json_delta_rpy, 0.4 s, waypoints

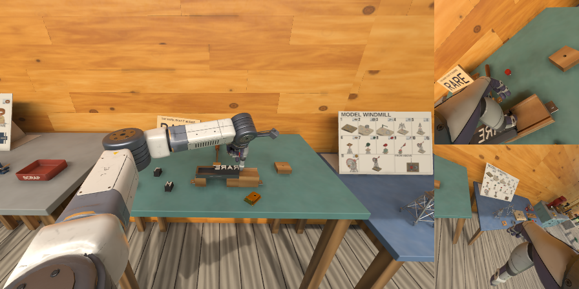R 537 -199 332, 0 0 -100, 100 0 0, 96, tips 15 -12 123, 21 106 124, 4 106 125, -13 107 122, -28 104 102. L 630 405 73, 0 0 -100, -73 -68 0, 45, tips 16 -17 124, 24 -77 126, 7 -77 125, -10 -40 66, -22 -39 59. Head 42 28. Camera 117 61 482, 65 59 -47, 67 -74 0

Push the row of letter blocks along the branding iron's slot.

{"right": {"position": {"x": -0.1, "y": -0.1, "z": 0.0}}, "left": {"position": {"x": -23.6, "y": 25.9, "z": 0.0}, "rotation": {"roll": 0.0, "pitch": 0.3, "yaw": 0.0}, "grip": 0.46, "thumb": {"thumb_x": -0.8, "thumb_y": 0.3, "thumb_z": -0.1}, "index": {"index_x": 0.0, "index_y": -0.4, "index_z": -0.1}, "middle": {"middle_x": 0.0, "middle_y": -0.4, "middle_z": 0.0}, "ring": {"ring_x": -0.1, "ring_y": -1.1, "ring_z": -0.9}, "little": {"little_x": 0.3, "little_y": 0.0, "little_z": 0.0}}}
